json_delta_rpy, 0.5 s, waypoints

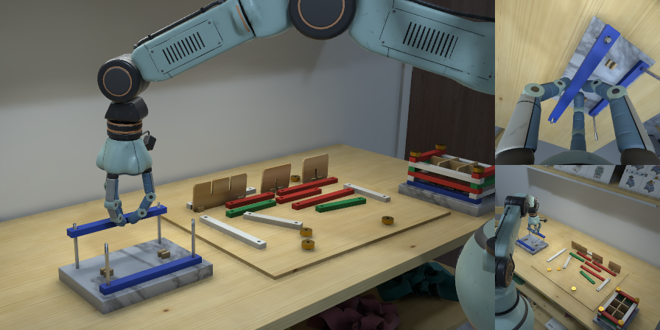R 545 418 101, 6 2 -100, -100 2 -6, 17, tips 0 -20 147, 11 9 145, -11 10 145. Base. Camera -398 964 514, 72 -64 -28, -66 -75 1

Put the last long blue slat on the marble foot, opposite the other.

{"arm": {"position": {"x": 0.6, "y": 0.5, "z": -45.5}, "grip": 0.01, "thumb": {"thumb_x": 0.0, "thumb_y": 7.3, "thumb_z": -2.6}, "index": {"index_x": -1.5, "index_y": -4.3, "index_z": -1.3}, "middle": {"middle_x": 1.6, "middle_y": -4.3, "middle_z": -1.4}}}
